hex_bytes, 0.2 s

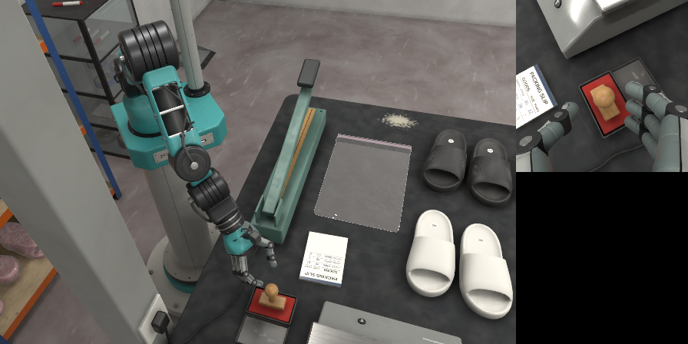R -46 857 510, 47 76 -44, -69 0 -73, 45, tips 0 -30 122, 19 29 123, 0 30 123, -19 29 123. Camera 989, -5 72 69, 100 7 0

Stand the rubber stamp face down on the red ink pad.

8818016A0800800800925800800800800800800800800800800800800
